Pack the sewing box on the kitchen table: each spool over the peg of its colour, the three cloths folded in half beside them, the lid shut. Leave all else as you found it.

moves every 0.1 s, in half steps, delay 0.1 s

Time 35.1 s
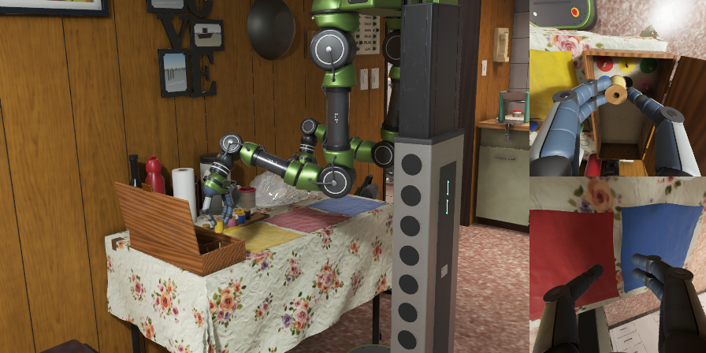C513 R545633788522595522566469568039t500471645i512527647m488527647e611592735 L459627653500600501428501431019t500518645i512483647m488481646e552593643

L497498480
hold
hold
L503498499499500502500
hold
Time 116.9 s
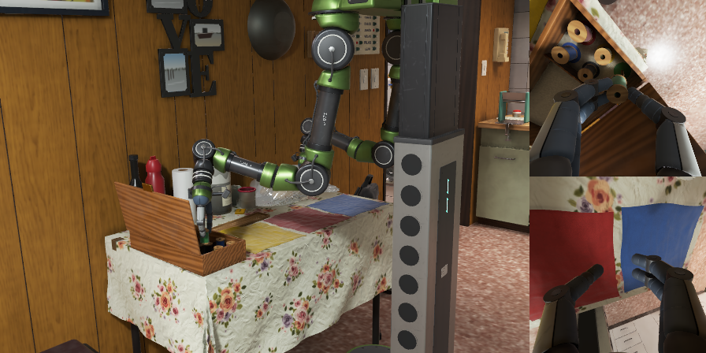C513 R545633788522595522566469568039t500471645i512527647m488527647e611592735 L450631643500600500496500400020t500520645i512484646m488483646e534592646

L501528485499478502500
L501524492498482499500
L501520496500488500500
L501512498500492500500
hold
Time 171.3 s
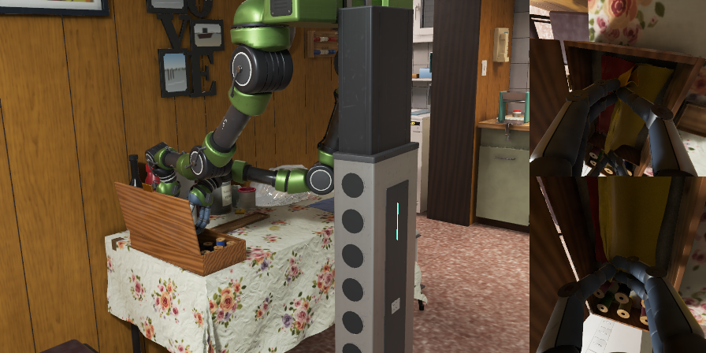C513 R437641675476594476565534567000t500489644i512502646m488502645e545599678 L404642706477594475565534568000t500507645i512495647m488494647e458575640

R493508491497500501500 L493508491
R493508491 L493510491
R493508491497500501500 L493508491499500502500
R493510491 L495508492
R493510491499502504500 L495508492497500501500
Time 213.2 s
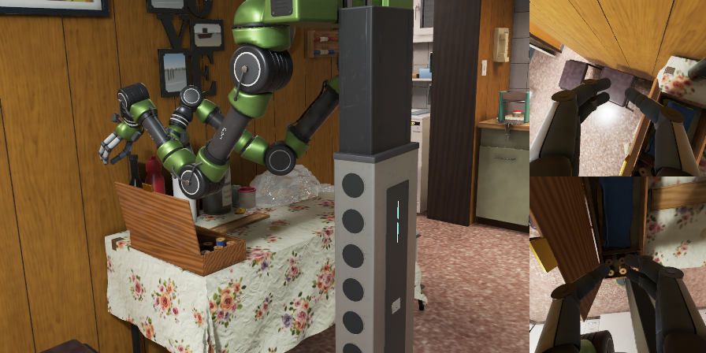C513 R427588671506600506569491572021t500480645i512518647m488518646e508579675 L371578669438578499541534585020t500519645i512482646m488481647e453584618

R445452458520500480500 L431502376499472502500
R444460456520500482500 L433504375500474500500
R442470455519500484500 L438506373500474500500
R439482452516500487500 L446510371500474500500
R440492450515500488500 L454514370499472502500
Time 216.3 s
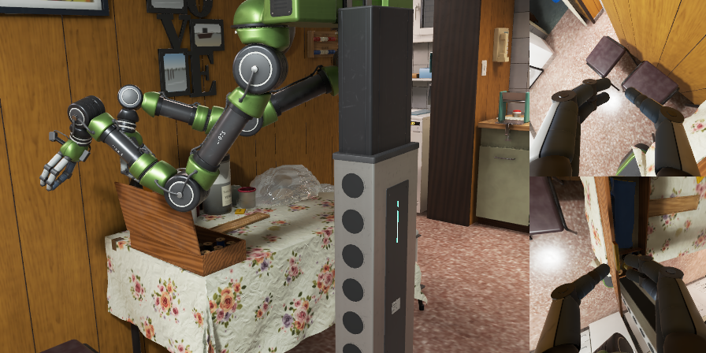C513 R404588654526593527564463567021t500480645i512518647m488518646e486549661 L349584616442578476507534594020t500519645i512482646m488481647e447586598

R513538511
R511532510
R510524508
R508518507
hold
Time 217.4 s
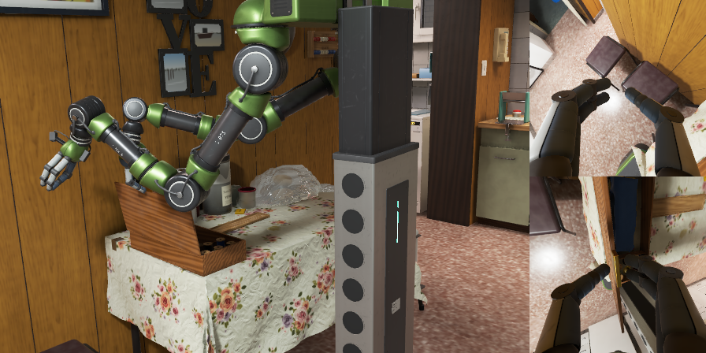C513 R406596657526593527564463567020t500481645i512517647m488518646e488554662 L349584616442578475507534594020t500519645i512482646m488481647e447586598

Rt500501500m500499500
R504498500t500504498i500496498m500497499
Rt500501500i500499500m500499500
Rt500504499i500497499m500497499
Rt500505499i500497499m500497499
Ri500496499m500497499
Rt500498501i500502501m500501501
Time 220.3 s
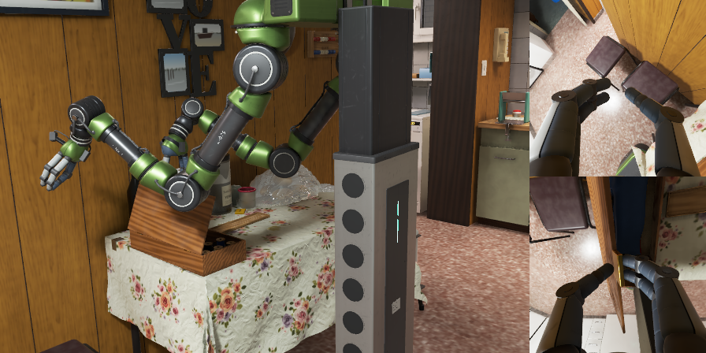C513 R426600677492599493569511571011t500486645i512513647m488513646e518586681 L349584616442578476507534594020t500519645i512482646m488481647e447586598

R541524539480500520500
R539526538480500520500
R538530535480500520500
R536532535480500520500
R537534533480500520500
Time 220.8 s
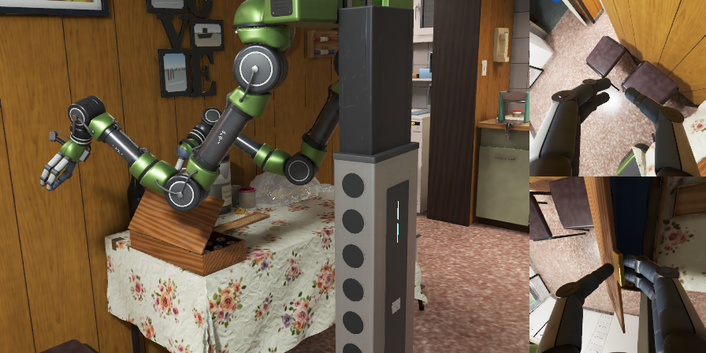C513 R433605684479595479567530568011t500486645i512514647m488514647e531593684 L349584616442578476507534594020t500519645i512482646m488481647e447586598

R535534532480500518500
R530532528483500517500
R524526522486500514500
hold
Rm500499500
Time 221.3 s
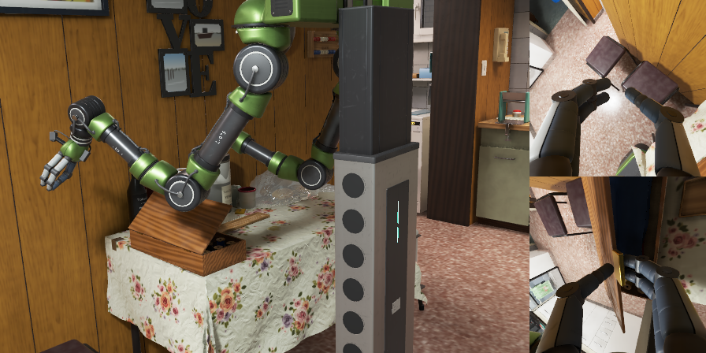C513 R438611689469590469563544564011t500486645i512514647m488514647e541597685 L349584616442578476507534594020t500519645i512482646m488481647e447586598

R506502502
hold
hold
hold
R505506504497500503500
R510514508493500506500
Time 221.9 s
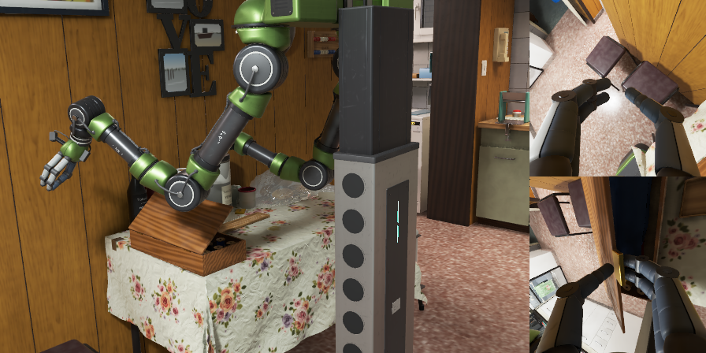C513 R438611689469589468562545564011t500486645i512514647m488514647e541597685 L349584616442578475507534594020t500519645i512482646m488481647e447586598

R518528515487500512500
R524536522483500517500
R527544525480500520500
R527548525480500520500
R525550524480500520500
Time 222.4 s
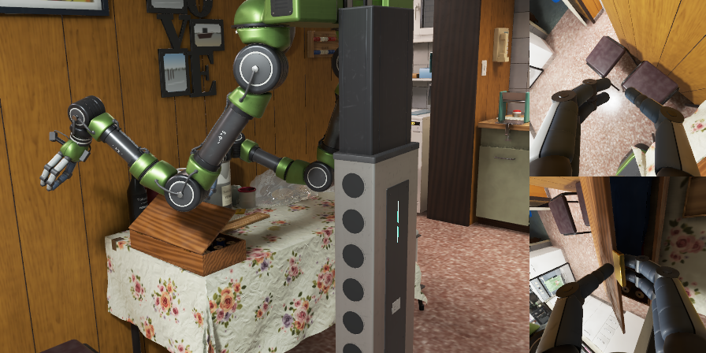C513 R441617692461583459558556559011t500486645i512514647m488514647e548599684 L349584616442578476507534594020t500519645i512482646m488481647e447586598

R524552522480500520500m500498499
R522554521479500522500
R521556518479500522500
R518556515479500522500
R516556514480500520500
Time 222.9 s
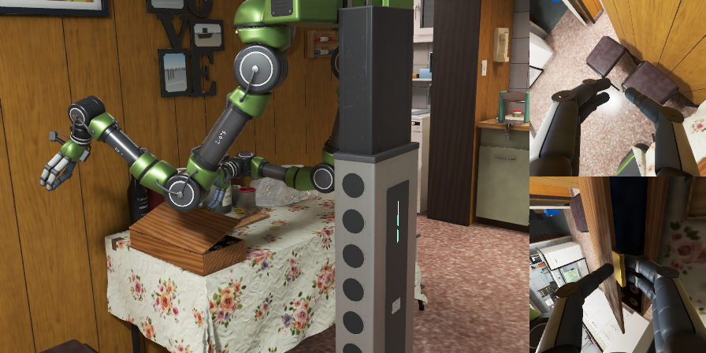C513 R444627696451571449549570551011t500486645i512514647m488513646e552600684 L349584616442578476507534594020t500519645i512482646m488481647e447586598

R513552511482500519500m500499500
R510544508484500515500
R507534505487500512500
R507526505490500509500
hold
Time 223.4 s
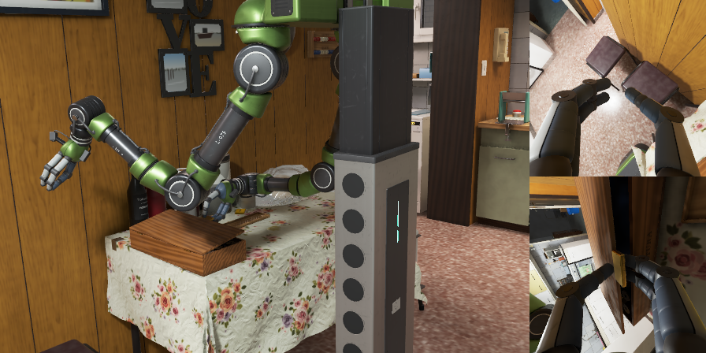C513 R446637698443557441540582541011t500486645i512514647m488514647e551600687 L349584616442578475507534594020t500519645i512482646m488481647e447586598

hold
R503500499499500502500
hold
hold
Rm500498499
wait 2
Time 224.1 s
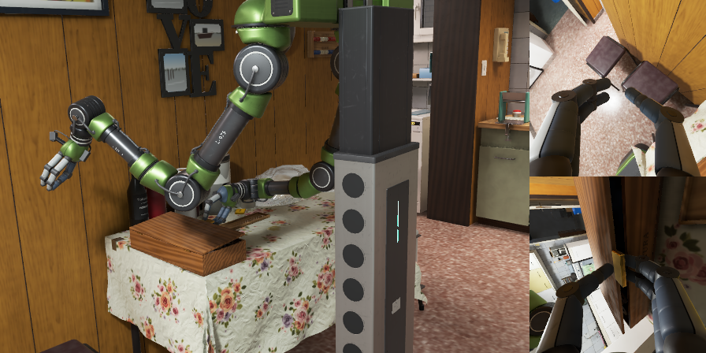C513 R447639698442555440538584540011t500486645i512514647m488513646e551600687 L349584616442578475507534594020t500519645i512482646m488481647e447586598

hold
R501500498i500499500
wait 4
R502500501499502502500
R504504501497502503500
R504506501496502505500m500499500
R504508501496500505500
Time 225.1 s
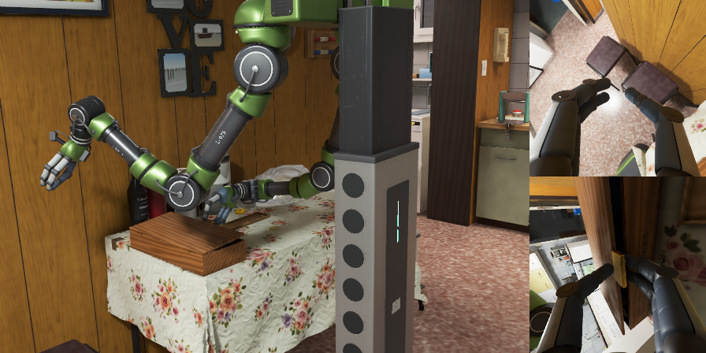C513 R446640698441553440537584538010t500486645i512513647m488513646e551599687 L349584616442578475507534594020t500519645i512482646m488481647e447586598

R504508501496500505500
R504510501496500505500
R504510501496500505500
R504510501
R502508501497500503500
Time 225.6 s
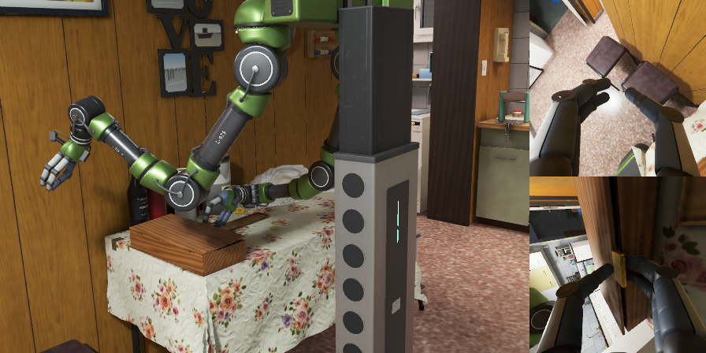C513 R447641698439550438535586536011t500486645i512514647m488513647e550599688 L349584616442578475507534594020t500519645i512482646m488481647e447586598

R503510499495500502500
R502510501494500504500i500499499
R504510501
R502510501496500505500
R502508501496500505500
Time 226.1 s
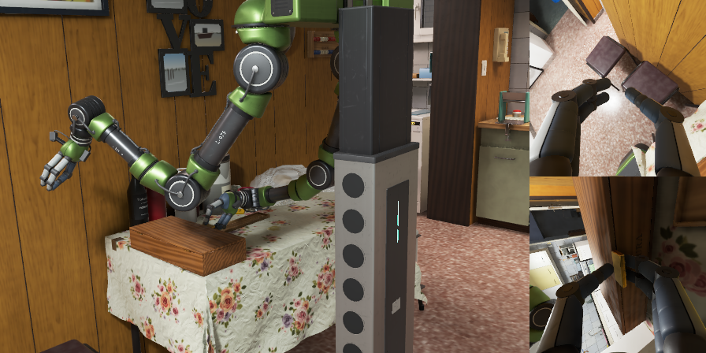C513 R447644698438547437533588533010t500486645i512513646m488513647e548598690 L349584616442578475507534594020t500519645i512482646m488481647e447586598

R503510499496500505500
R503510499496500505500i500501500m500501500
hold
R502498501500500500500t500501500
R503496499t500502500
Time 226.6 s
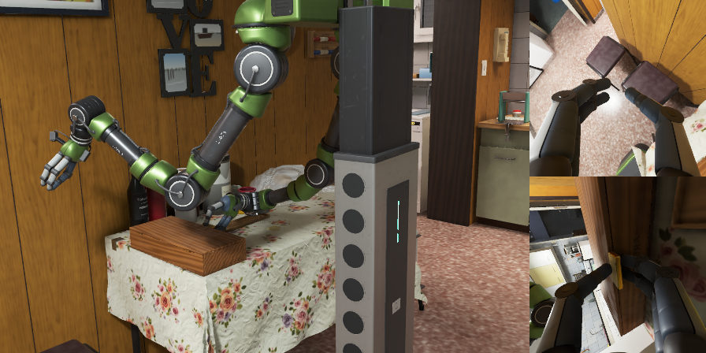C513 R447645699437543436530590531013t500484646i512513646m488513647e547598691 L349584616442578475507534594020t500519645i512482646m488481647e447586598

hold
Rt500503499
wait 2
R503500499501500498500t500499499i500503500m500503500 Lt500503500i500497500m500498499
Rt500489500i500511501m500511500 Lt500512500i500489500m500489499
Rt500480499i500519500m500519500 Lt500520501i500480500m500481500
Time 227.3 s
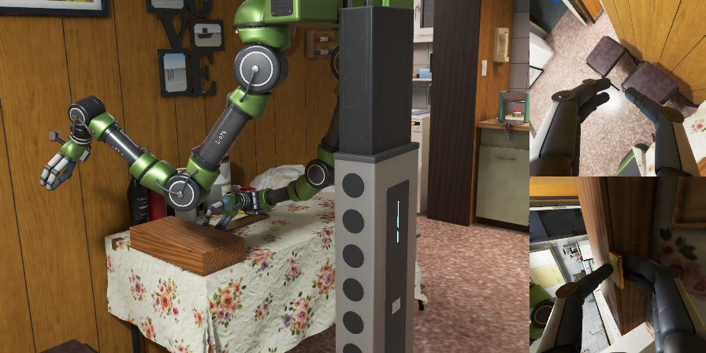C513 R447644699437544436531590532012t500485645i512514646m488514647e547598690 L349584616442578475507534594021t500519645i512482646m488481647e447586598

Rt500470499i500523500m500523500 Lt500525500i500475500m500475500
Rt500471500i500527500m500527500 Lt500527500i500472500m500472500
Rt500473500i500529500m500529500 Lt500527500i500473500m500473500
Rt500477501i500530500m500529500 Lt500528500i500471500m500471500
Rt500478501i500528500m500528500 Lt500520500i500477499m500477499
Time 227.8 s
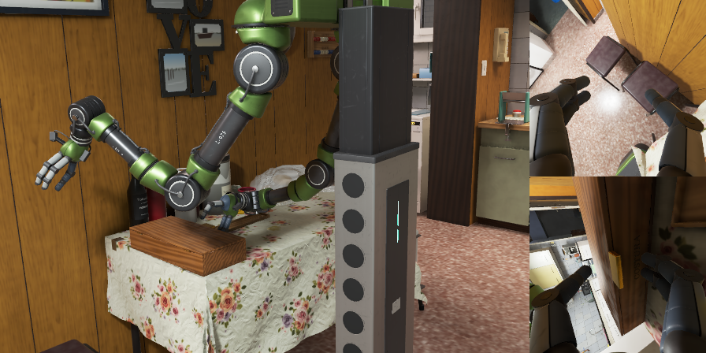C513 R447645698438545436531589532078t500450645i512545647m488545647e548598690 L349584616442578475507534594086t500552646i512449647m488449647e447586598

Li500485499m500485499
Ri500510499m500511499 Lt500507499
Rt500494499i500508498m500507498
Ri500508497m500508497
Ri500509497m500509497
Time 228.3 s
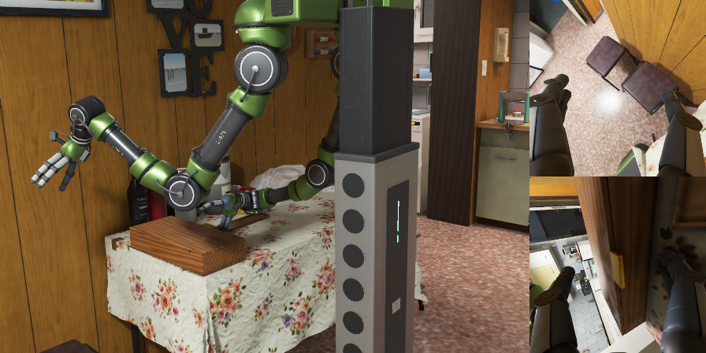C513 R447644698438545436531589532125t500426646i512568649m488568649e548598690 L349584616442578476507534594126t500575645i512426646m488426646e447586598

R505502504i500510496m500510496
R510502508i500512496m500511496
R516502514i500512495m500512495
R523502519i500513495m500512495
R530500524i500513494m500512495
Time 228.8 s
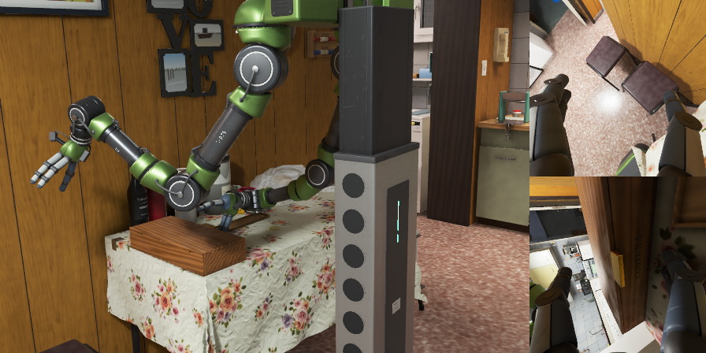C513 R447644699438545436531590532126t500424645i512570649m488570648e548598690 L349584616442578476507534594126t500576645i512426646m488426646e447586598

R534496528i500513494m500513495
R539486534i500513494m500512495
R540476536i500512494m500511495
R541466539
R539458538i500503498m500502498
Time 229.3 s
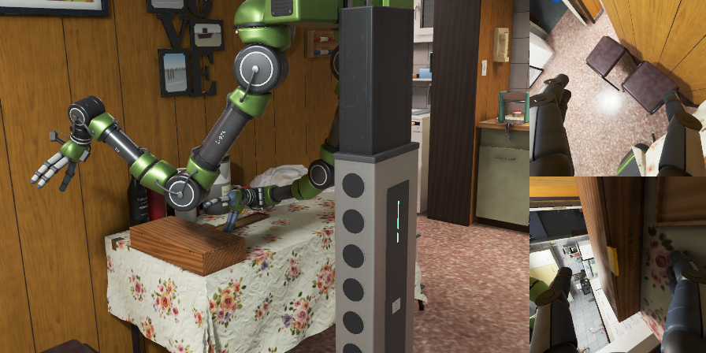C513 R453642705438545436531589532126t500424645i512579644m488579645e551599691 L349584616442578476507534594126t500576645i512426646m488426646e447586598

R541456534503500499500i500494503m500494502
R542456531506500496500i500491504m500492503
R542458526510500491500i500492504m500494503
R541462522513500488500m500496502
R541466517514500484500
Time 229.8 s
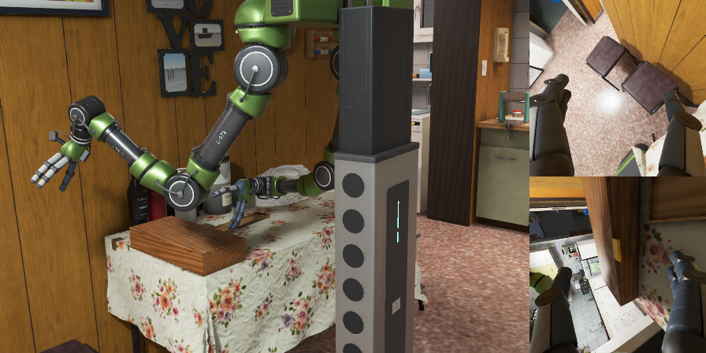C513 R461633712439549438534587535126t500424645i512576646m488576646e556600689 L349584616442578475507534594126t500576645i512426646m488426646e447586598

R539468516516500485500
R539468515517500483500
R537468514517500483500
R536470513514500484500
R534474511514500486500
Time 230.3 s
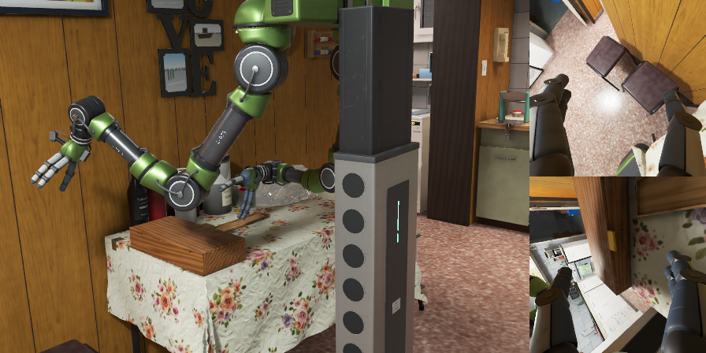C513 R469627716445562444543578544126t500424645i512574647m488574646e560601686 L349584616442578475507534594126t500576645i512426646m488426646e447586598

R529478509511498487500
R524480509510498489500
R519484507507500492500
R515486506507500494500
hold
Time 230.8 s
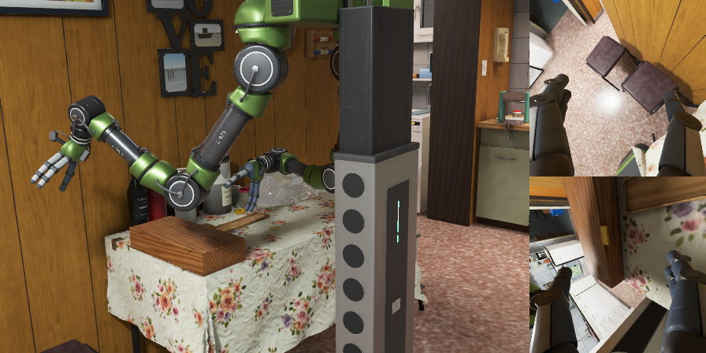C513 R474624718450570449549571550126t500424645i512574647m488574646e561601685 L349584616442578475507534594126t500576645i512426646m488426646e447586598

hold
hold
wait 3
L501498498
hold
hold
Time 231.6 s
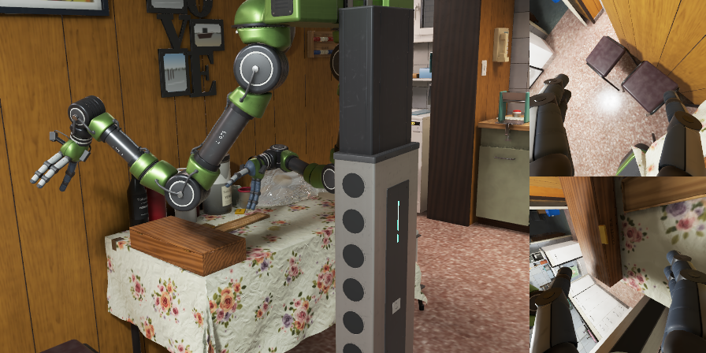C513 R474623718451571450550570551126t500424645i512574647m488574646e561601685 L349584616442578475507534594126t500576645i512426646m488426646e447586598

hold
hold
hold
hold
hold
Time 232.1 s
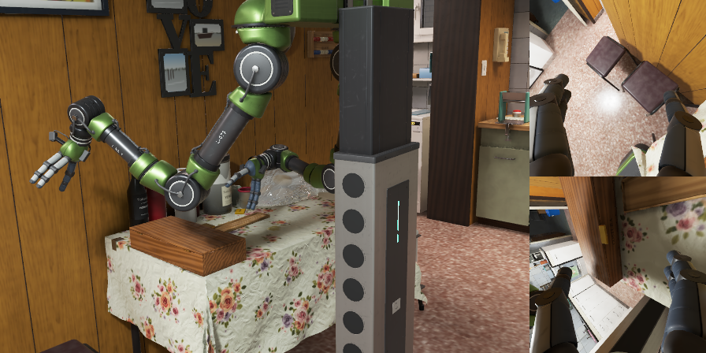C513 R474623718451571450550570551126t500424645i512574647m488574646e561601685 L348584616442578475507534594126t500576645i512426646m488426646e447586598

hold
hold
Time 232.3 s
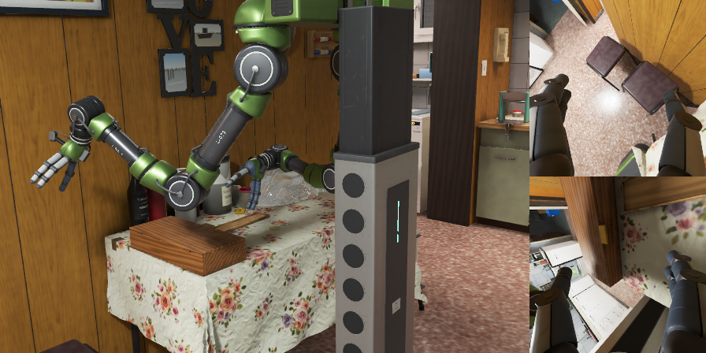C513 R474623718451571450550570551126t500424645i512574647m488574646e561601685 L348584616442578475507534594126t500576645i512426646m488426646e447586598

hold
hold
hold
hold
hold
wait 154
done
